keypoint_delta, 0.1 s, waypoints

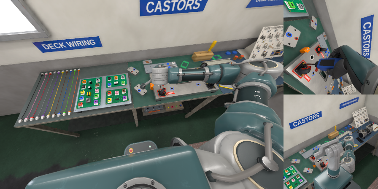R 126 489 414, 48 85 21, -34 -4 94, 35, tips 9 22 124, 21 71 125, 4 73 126, -12 76 122, -27 88 110. Base. Head -10 60. Camera 718, 0 87 50, 100 0 0

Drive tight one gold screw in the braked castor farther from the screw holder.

R500498500495500514505501486t504541483i499477492m501485495r500494499l500500500 B500500500 E501500
